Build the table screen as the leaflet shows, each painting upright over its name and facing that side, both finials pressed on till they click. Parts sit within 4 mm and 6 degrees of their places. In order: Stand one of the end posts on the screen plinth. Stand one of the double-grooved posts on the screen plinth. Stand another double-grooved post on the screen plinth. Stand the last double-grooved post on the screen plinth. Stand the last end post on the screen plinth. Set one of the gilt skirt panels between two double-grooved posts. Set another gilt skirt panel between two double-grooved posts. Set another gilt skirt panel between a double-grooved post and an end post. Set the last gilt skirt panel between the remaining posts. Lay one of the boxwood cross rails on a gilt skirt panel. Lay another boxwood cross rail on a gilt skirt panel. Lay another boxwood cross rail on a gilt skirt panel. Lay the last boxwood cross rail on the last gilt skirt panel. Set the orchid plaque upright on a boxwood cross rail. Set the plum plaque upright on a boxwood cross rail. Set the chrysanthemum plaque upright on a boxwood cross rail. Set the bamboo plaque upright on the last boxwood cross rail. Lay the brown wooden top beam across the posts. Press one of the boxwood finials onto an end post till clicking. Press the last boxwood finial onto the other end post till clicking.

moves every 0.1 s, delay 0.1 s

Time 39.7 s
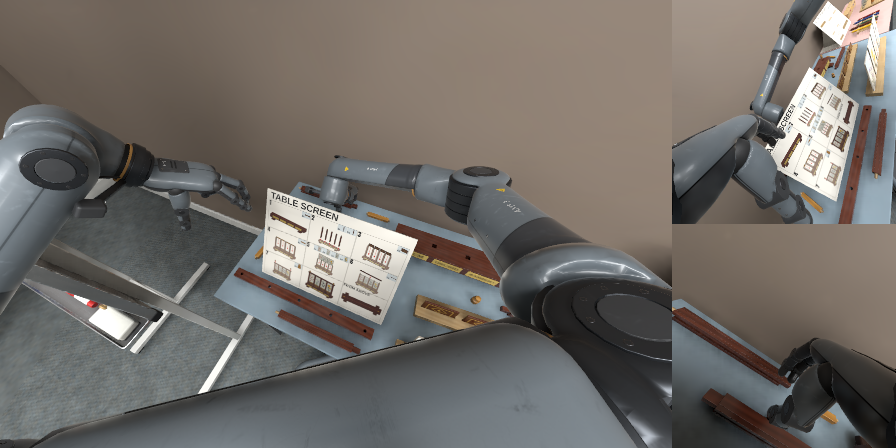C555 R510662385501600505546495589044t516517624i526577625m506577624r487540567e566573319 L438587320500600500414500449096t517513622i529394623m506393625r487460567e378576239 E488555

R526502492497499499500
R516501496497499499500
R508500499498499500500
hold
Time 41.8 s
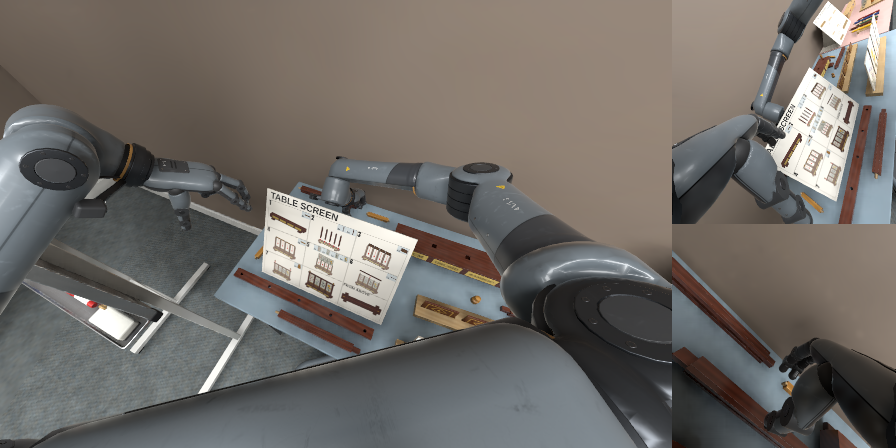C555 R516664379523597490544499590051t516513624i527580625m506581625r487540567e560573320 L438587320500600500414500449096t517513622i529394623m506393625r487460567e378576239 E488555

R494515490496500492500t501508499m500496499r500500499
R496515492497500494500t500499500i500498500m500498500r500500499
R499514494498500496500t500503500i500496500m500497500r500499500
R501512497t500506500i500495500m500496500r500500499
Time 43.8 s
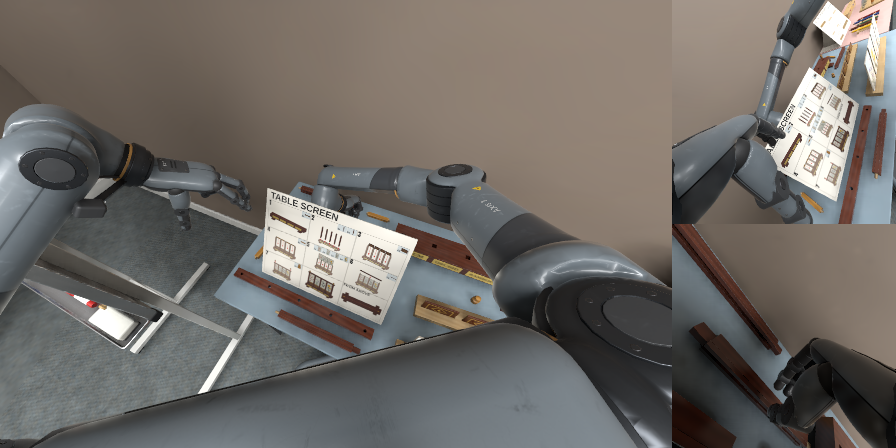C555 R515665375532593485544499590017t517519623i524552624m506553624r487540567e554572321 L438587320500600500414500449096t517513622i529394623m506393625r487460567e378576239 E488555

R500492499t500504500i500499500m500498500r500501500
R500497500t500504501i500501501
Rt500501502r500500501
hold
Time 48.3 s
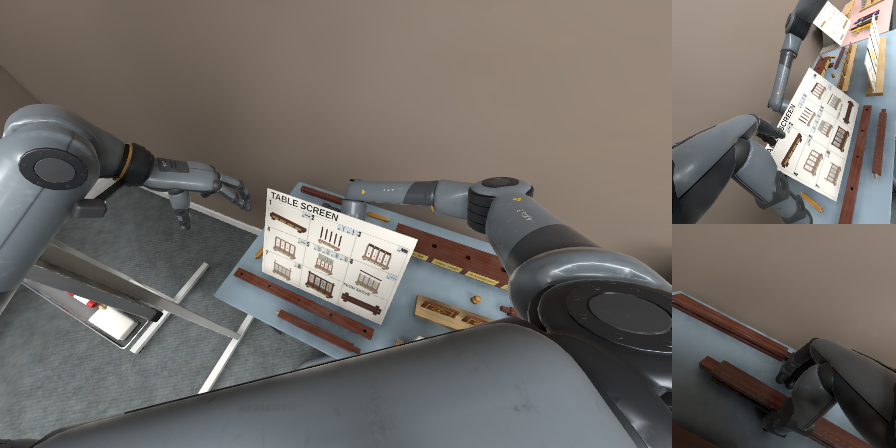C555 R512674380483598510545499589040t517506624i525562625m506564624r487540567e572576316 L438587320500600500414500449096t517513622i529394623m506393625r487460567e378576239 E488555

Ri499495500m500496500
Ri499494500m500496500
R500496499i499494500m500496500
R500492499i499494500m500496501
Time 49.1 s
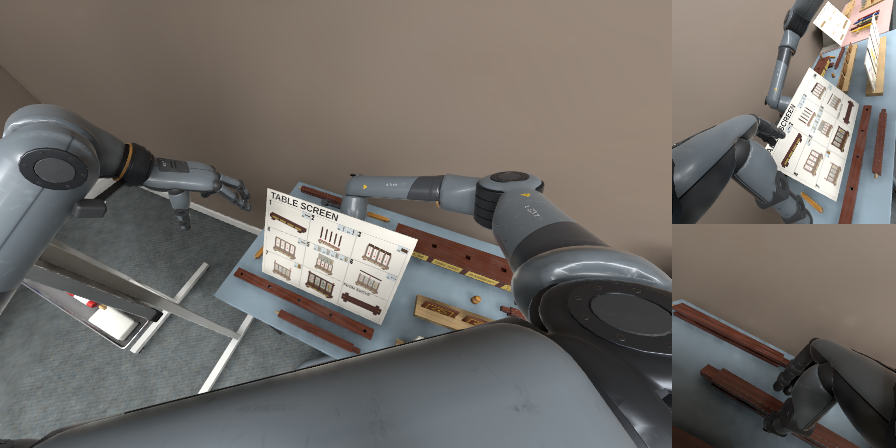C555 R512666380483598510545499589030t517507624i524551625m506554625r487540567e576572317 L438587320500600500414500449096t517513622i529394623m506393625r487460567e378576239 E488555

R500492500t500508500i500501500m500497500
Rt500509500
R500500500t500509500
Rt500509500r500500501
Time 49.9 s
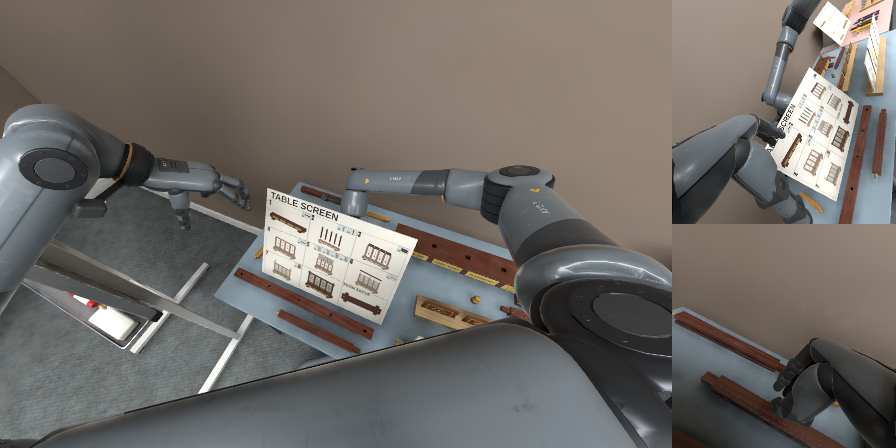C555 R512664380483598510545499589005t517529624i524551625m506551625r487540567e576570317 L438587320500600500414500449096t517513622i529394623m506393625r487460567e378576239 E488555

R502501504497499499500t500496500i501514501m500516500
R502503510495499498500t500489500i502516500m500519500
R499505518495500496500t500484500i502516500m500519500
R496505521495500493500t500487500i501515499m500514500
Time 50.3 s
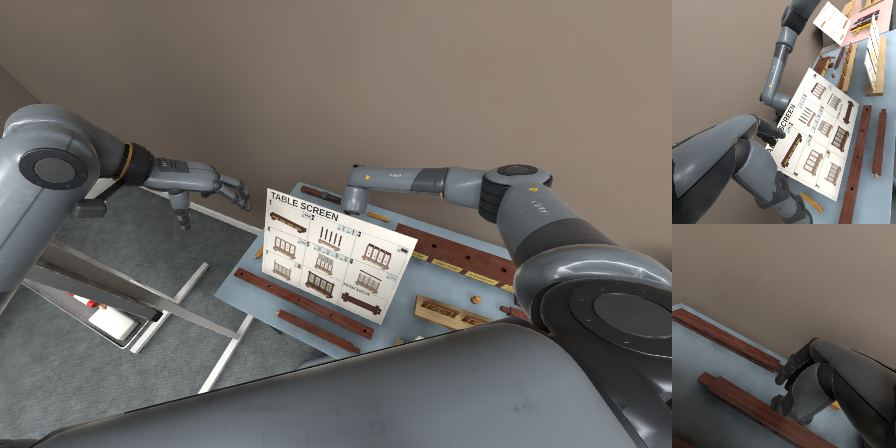C555 R513664382485599506544501590020t517528624i525564625m506565625r487540567e575570318 L438587320500600500414500449096t517513622i529394623m506393625r487460567e378576239 E488555

R494501516497501491500m500508500
R494498506499501491500
R499495493500501493500i500502500
R504492484500501495500
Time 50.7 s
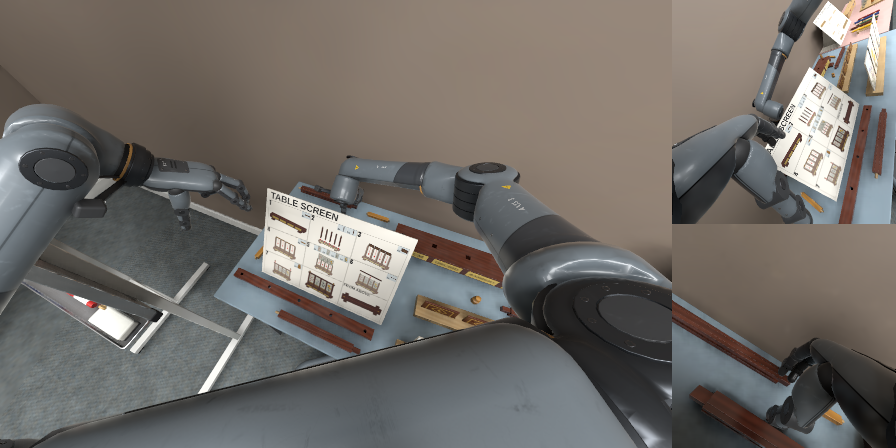C555 R511665387498600501546500589047t517515624i526578624m506579625r487540567e564571320 L438587320500600500414500449096t517513622i529394623m506393625r487460567e378576239 E488555

R506492484
R504495488
R502498494
hold
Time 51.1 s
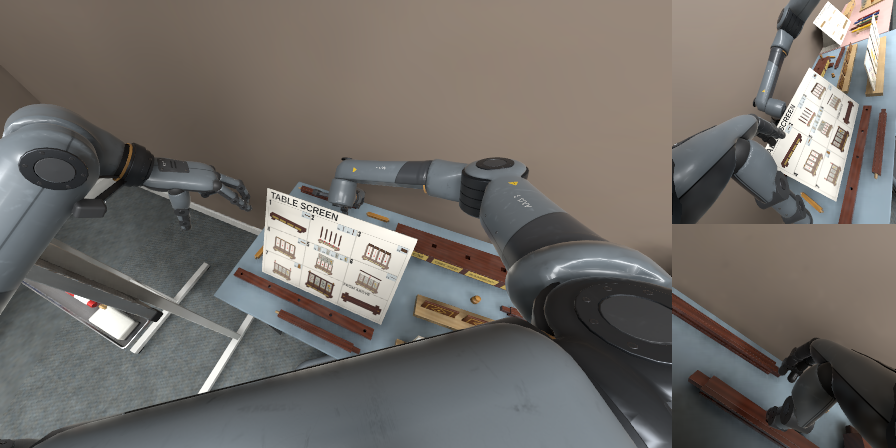C555 R513662382501600501546498589048t517515624i526579624m506579625r487540567e567569320 L438587320500600500414500449096t517513622i529394623m506393625r487460567e378576239 E488555

hold
hold
R500502498
R499506497
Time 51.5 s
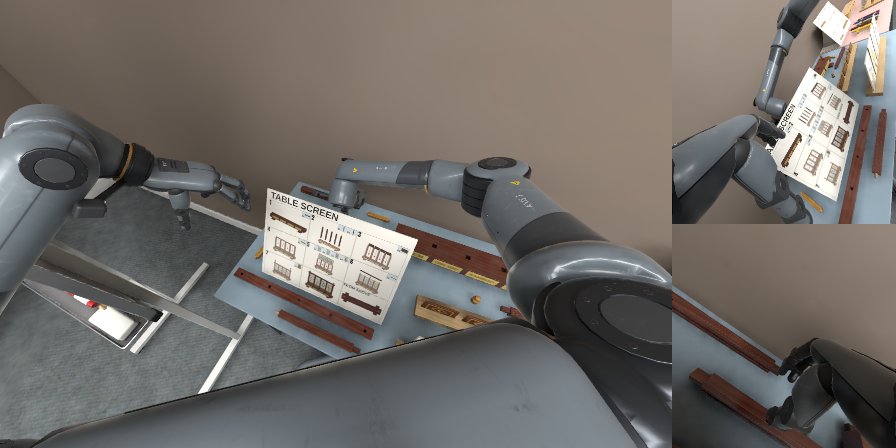C555 R513662382501600501546499589048t517515624i526579624m506579625r487540567e568569320 L438587320500600500414500449096t517513622i529394623m506393625r487460567e378576239 E488555

R498511495
R497515494499500499500
R497516494e494512496
R498515495
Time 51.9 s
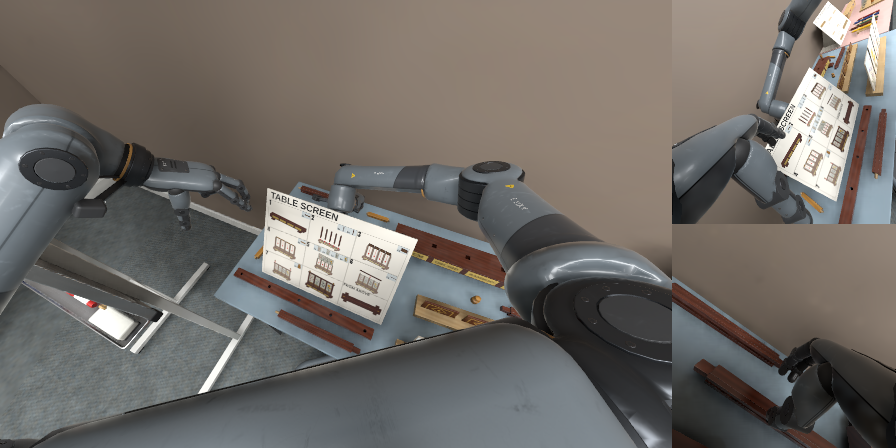C555 R512667380502600500546499589048t517515624i526579624m506579625r487540567e566571320 L438587320500600500414500449096t517513622i529394623m506393625r487460567e378576239 E488555

R499513497
R500511499t500503500i500497500m500497500
R500508500t500506500i500495500m500495500
R500505500m500495500
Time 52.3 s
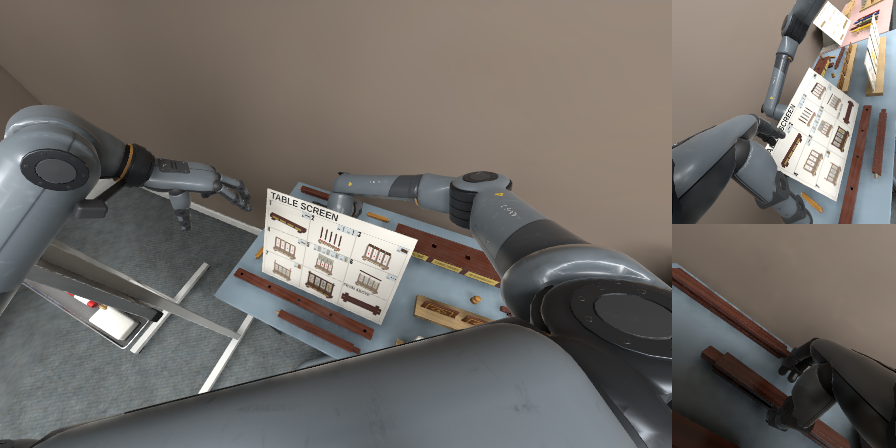C555 R512673378502600500546499589045t517516624i526577624m506577625r487540567e563576318 L438587320500600500414500449096t517513622i529394623m506393625r487460567e378576239 E488555

Rt500505500i500496500m500495500
R500501500t500504500i500495500m500495500
Rt500504500m500495500
Rt500504500i500496500m500495500
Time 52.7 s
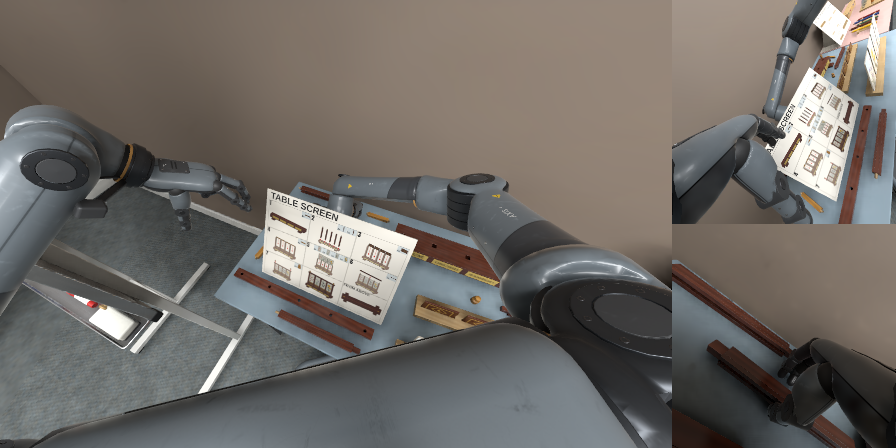C555 R512674378502600500546499589034t517521624i526572624m506571625r487540567e563576318 L438587320500600500414500449096t517513622i529394623m506393625r487460567e378576239 E488555

Rt500499500i500496500m500495500
Ri500496500m500495500
Rt500498500i500496500m500495500
Ri500496500m500495500
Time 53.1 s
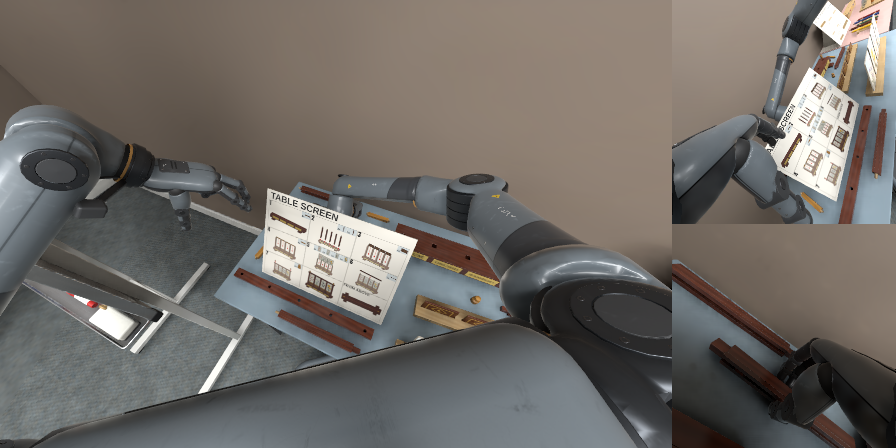C555 R512674378502600500546499589028t517522624i525567624m506566625r487540567e563576318 L438587320500600500414500449096t517513622i529394623m506393625r487460567e378576239 E488555

Ri500496500m500495500
Ri500496500m500495500
Ri500495500m500495500
Ri500495500m500494500
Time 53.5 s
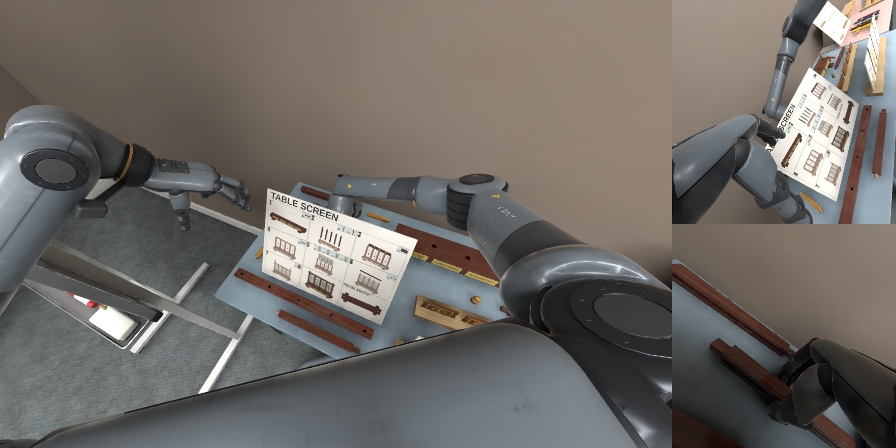C555 R512674378502600500546499589023t517521624i525562625m506559625r487540567e563576318 L438587320500600500414500449096t517513622i529394623m506393625r487460567e378576239 E488555

Ri500495500m500494500
Ri500495500m500500499
Ri500495500
Ri500495500
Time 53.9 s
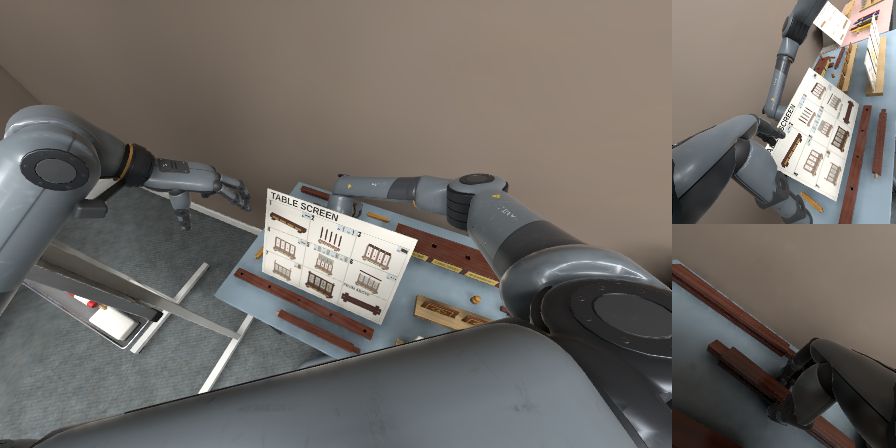C555 R512674378502600500546499589020t517520624i524556625m506556625r487540567e563576318 L438587320500600500414500449096t517513622i529394623m506393625r487460567e378576239 E488555

Rt501512498i500497498m500495498r500500499
Rt502525494i499491496m500488496r500500497
Rt504536488i499485493m500484493
Rt504537487i499483492m500483491r500500497
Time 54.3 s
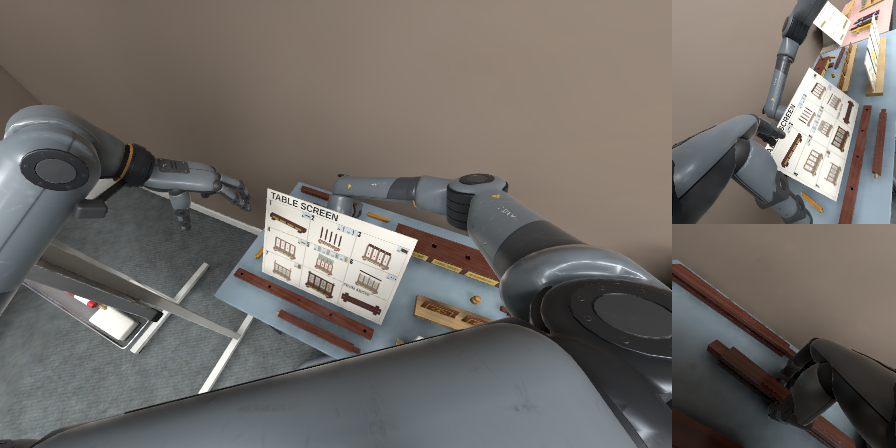C555 R512674378502600500546499589016t517523624i524556625m506555624r487540565e563576318 L438587320500600500414500449096t517513622i529394623m506393625r487460567e378576239 E488555

R501499500t504537486i498481491m500482490r500500497
R501496500r500500497
R500492500r500500497
R500484500r500500497
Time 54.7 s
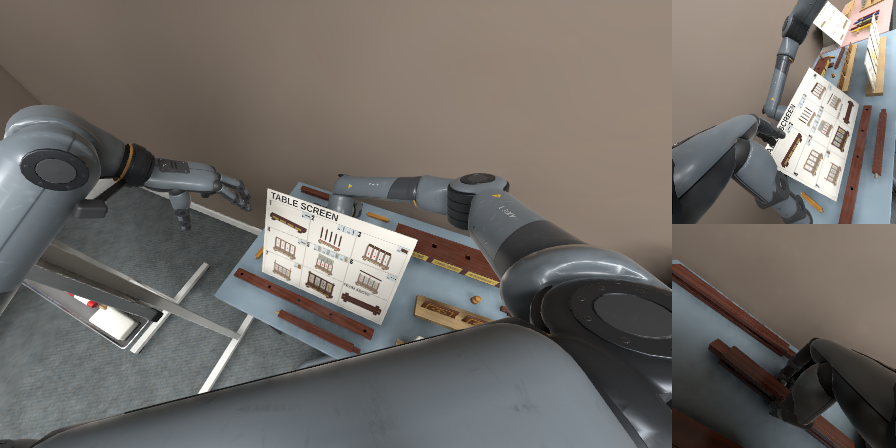C555 R512674378502600500546499589015t517524624i524555625m506555624r487540562e563576318 L438587320500600500414500449096t517513622i529394623m506393625r487460567e378576239 E488555

R499478500
R500479500m500481490r500501497
R500484499
R500491500
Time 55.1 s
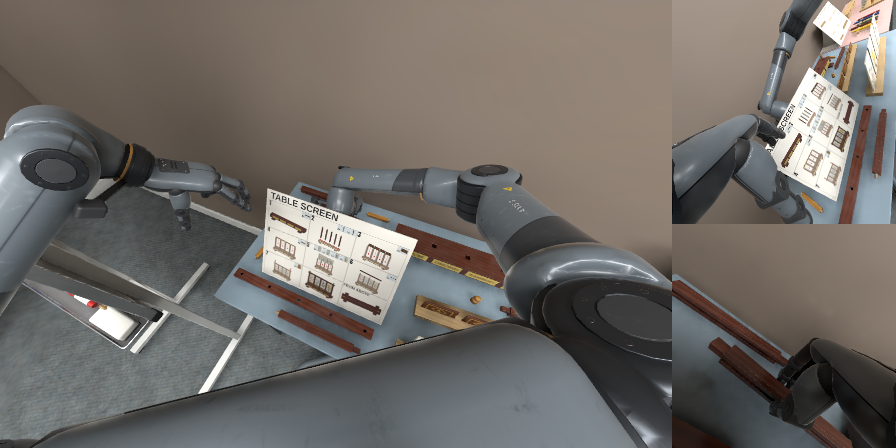C555 R512665378502600500546499589015t516524624i524555625m506555625r487541558e567571320 L438587320500600500414500449096t517513622i529394623m506393625r487460567e378576239 E488555

Rm500481489r500501499
hold
hold
R500492499
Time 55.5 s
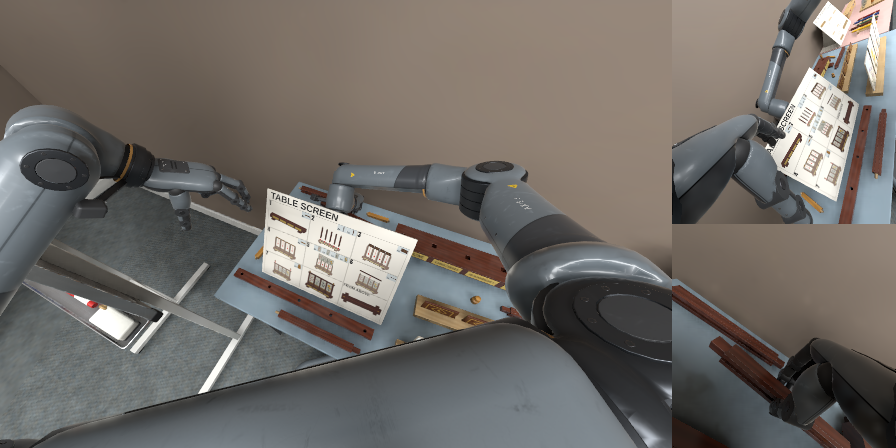C555 R512664378502600500546499589015t516524624i524555625m506555625r487542557e567570320 L438587320500600500414500449096t517513622i529394623m506393625r487460567e378576239 E488555

R500483498500500501500
R502471495498499503500
R504462489497498506500
R507455483496497510500
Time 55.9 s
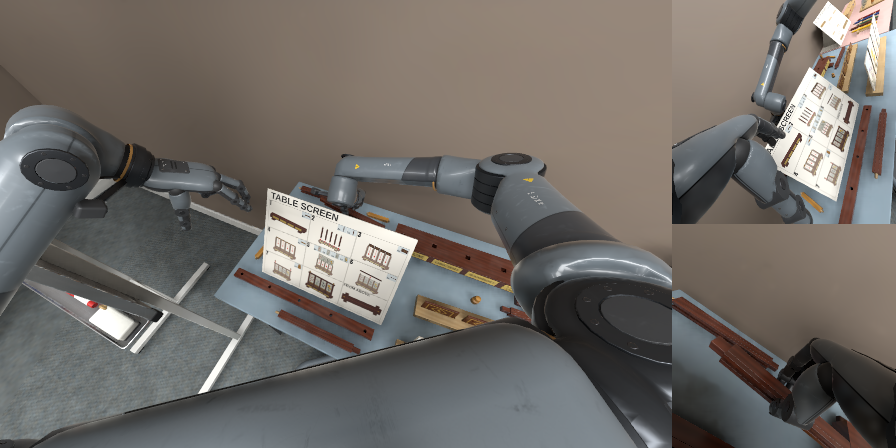C555 R512652376497600498545503589015t516524624i524555625m506555625r487542557e575564319 L438587320500600500414500449096t517513622i529394623m506393625r487460567e378576239 E488555

R509452477494497514500
R509452473493496516500
R510454472492496517500
R514457475490499517500
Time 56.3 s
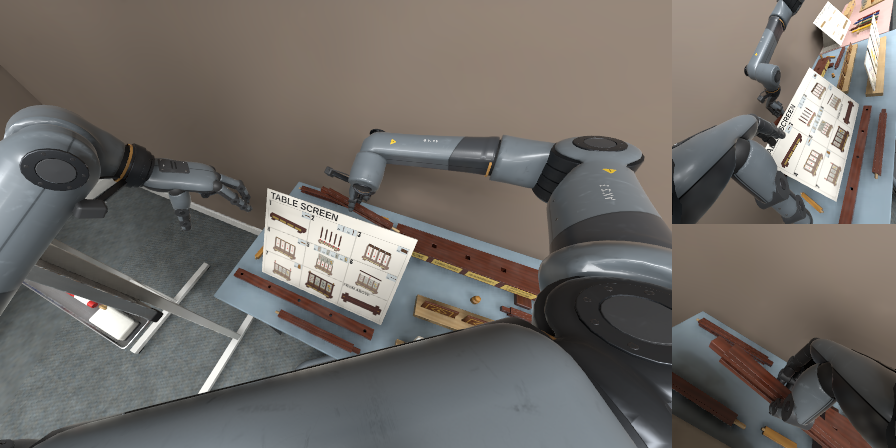C555 R515631365474596489538521590015t516524624i524555625m506555625r487542557e595552311 L438587320500600500414500449096t517513622i529394623m506393625r487460567e378576239 E488555

R518463478489502517500
R525472483486506517500
R532480488483511517500
R538485492481514516500i499482492m500480488r500501499
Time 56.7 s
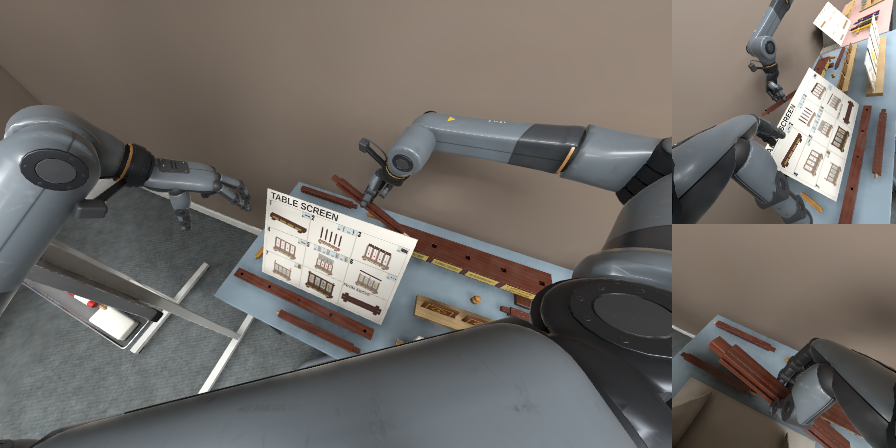C555 R525618356450583475538547580015t516524624i524555625m506555625r487542557e609544297 L438587320500600500414500449096t517513622i529394623m506393625r487460567e378576239 E488555

R540488494480516516500
R540490494480516516500
R538492494481515517500
R532495494483513520500
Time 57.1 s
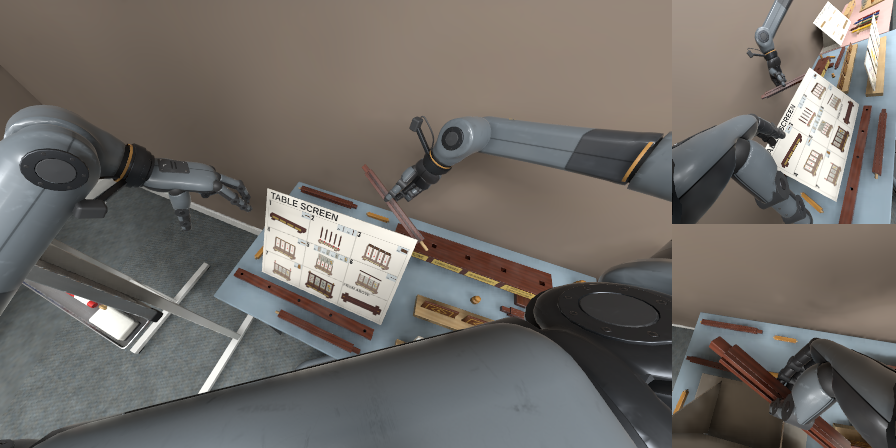C555 R541613353426559469538576552015t516524623i524556625m506555625r486543556e616539285 L438587320500600500414500449096t517513622i529394623m506393625r487460567e378576239 E488555

R525498494486512522500
R519500495488510524500
R514502496489508526500
R512503496490508527500
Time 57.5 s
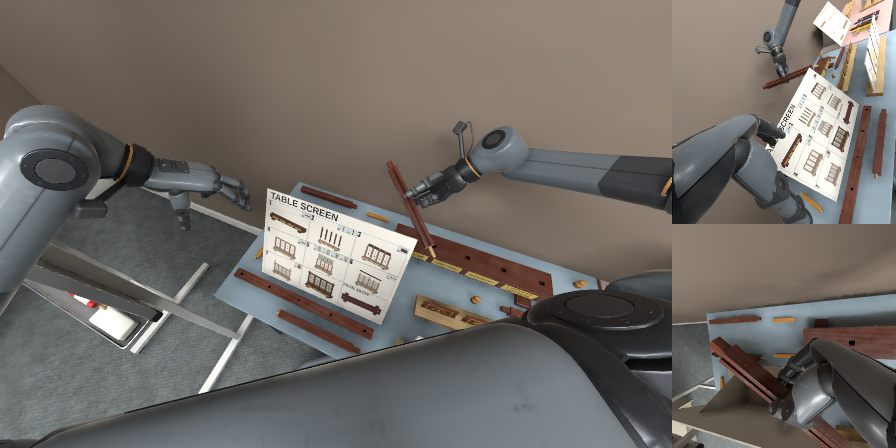C555 R549611351406523473514594531015t516524623i524556625m506555625r486543556e619540279 L438587320500600500414500449096t517513622i529394623m506393625r487460567e378576239 E488555

R511504495491509528500
R511504495491509528500
R510503495490508527500
R509503494490508527500e500523499
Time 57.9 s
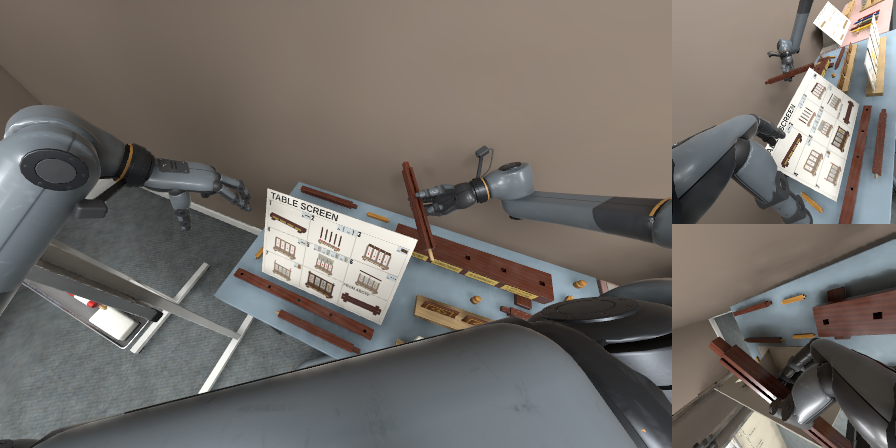C555 R554611349403479486477596517015t516524623i524556625m506555625r486543556e620549277 L438587320500600500414500449096t517513622i529394623m506393625r487460567e378576239 E488555

R508503494491508527500t505536487m500479487
R508503494491508527500
R508503494490508527500
R506504495489509526500
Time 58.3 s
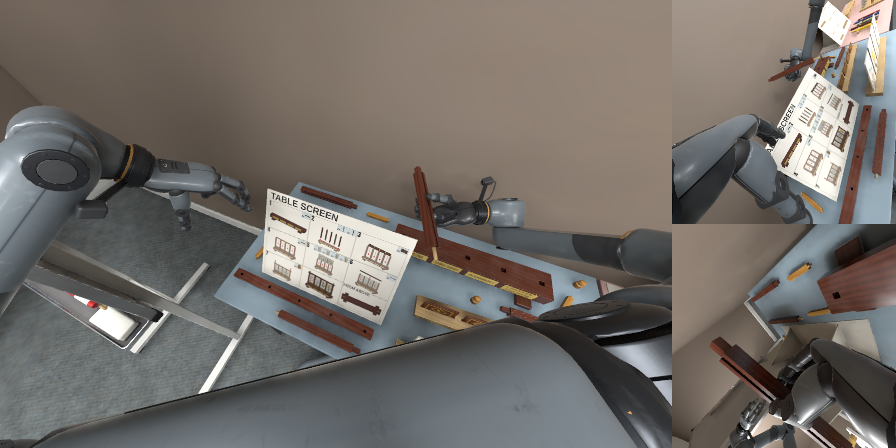C555 R558612347419441503441581509015t517524624i524556625m506554625r486543556e620561275 L438587320500600500414500449096t517513622i529394623m506393625r487460567e378577239 E488555

R503505496488510524500
R501507498485512521500
R498508499482513519500
R495509500480513518500e501507490
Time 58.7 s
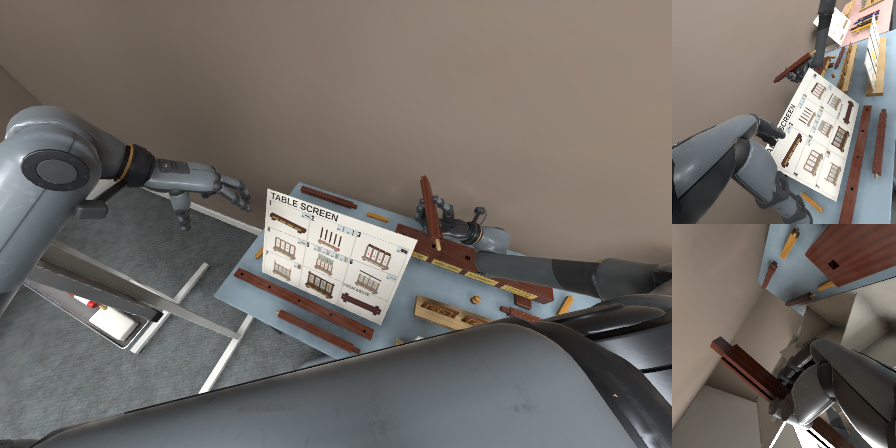C555 R560614347446422532420559507015t517524624i524556625m506554625r486543556e619570270 L438587320500600500414500449096t517513622i529394623m506393625r487460567e378577239 E488555

R494509501479513516500
R494509502479513515500
R494508502479513516500
R493508502479513516500
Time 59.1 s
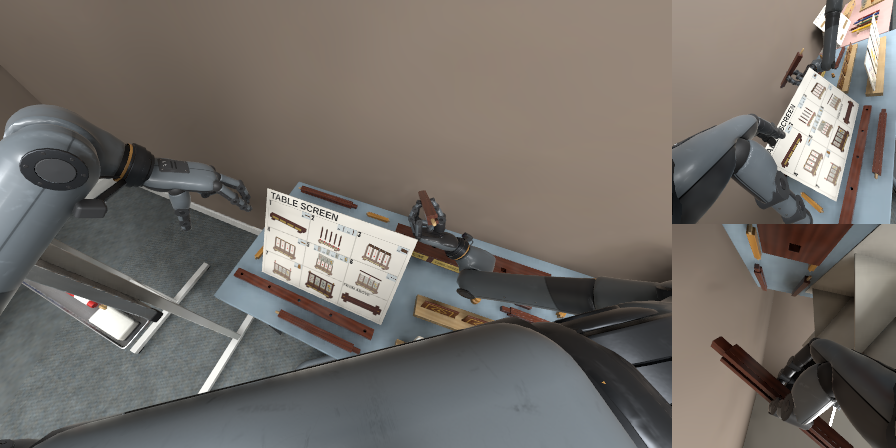C555 R559617349471426561410542508015t518524624i524556625m506554625r486543556e620571267 L438587320500600500414500449096t517513622i529394623m506393625r487460567e378576239 E488555

R493508503478513515500t503536487
R493507504478513515500e502499493
R494506504479513516500e502498495
R494506504479513516500
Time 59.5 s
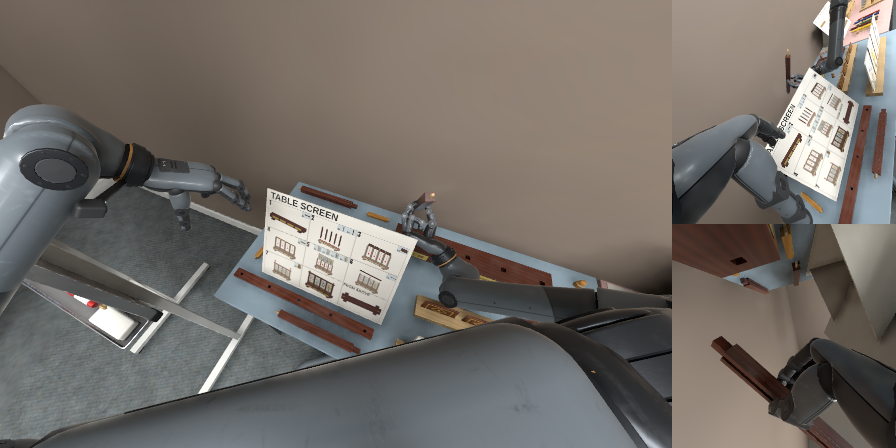C555 R557622352506451587404521518015t518523624i524556625m506554625r486543556e620572262 L438587320500600500414500449096t517513622i529394623m506393625r487460567e378576239 E488555

R494507504478513515500
R495508504479512514500
R495509504481511513500
R496511504486509511500
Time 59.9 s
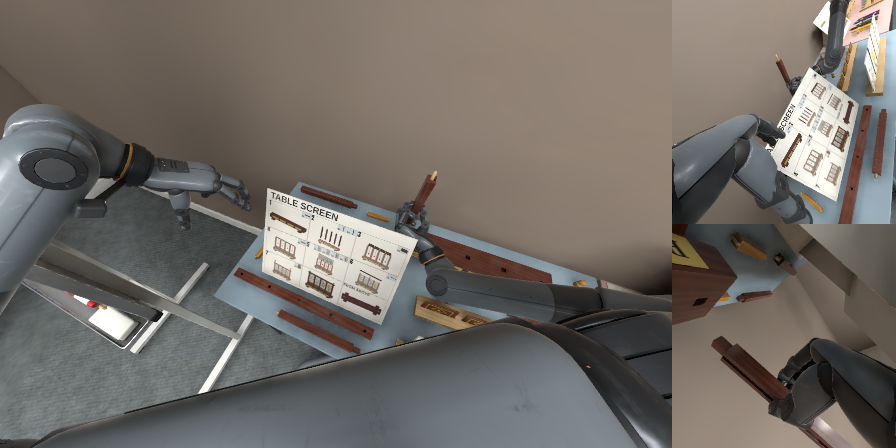C555 R555627354531483594406508532015t518523624i524556625m506554625r486543556e620573261 L438587320500600500414500449096t517513622i529394623m506393625r487460567e378576239 E488555

R498513503490506507500
R499512501495503504500
R500508500
R500505500499500500500t502536487m500479487
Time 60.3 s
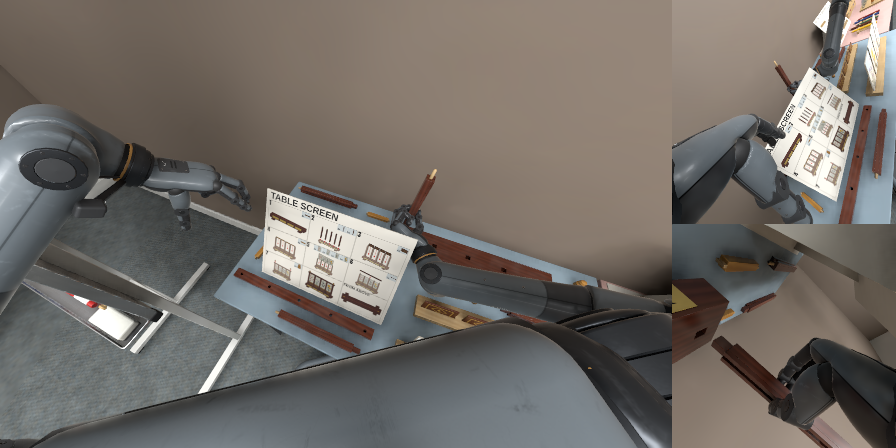C555 R555632354537494593407504537015t518523624i524556625m506554625r486543556e619576261 L438587320500600500414500449096t517513622i529394623m506393625r487460567e378576239 E488555

hold
hold
hold
R501500499
R501501499499500499500
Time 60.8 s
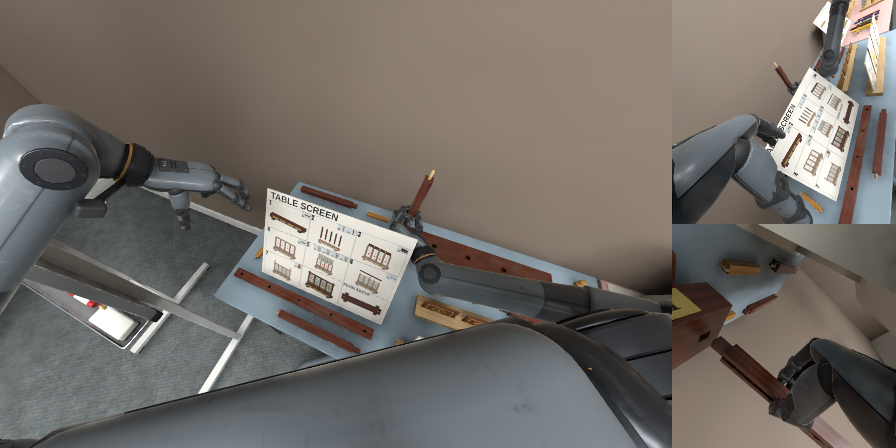C555 R555633355537495593407505537015t517523624i524555625m506554625r486543556e619576261 L438587320500600500414500449096t517513622i529394623m506393625r487460567e378576239 E488555

R501503498498500498500
R502503498497501498500
R502503499497501498500
R501502499
